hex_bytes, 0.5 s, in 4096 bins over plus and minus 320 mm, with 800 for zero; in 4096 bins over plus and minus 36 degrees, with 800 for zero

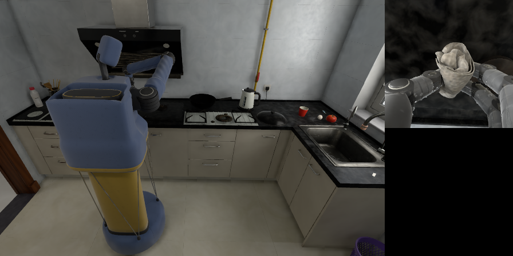R -596 823 1849, 0 98 21, -100 0 1, 16, tips 0 -10 176, 15 31 177, -15 25 178. Base. Camera 1754, 1 53 85, 100 -1 0

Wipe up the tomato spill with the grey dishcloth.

8C36EF641804786800FDE800800800800800800800800800800800800
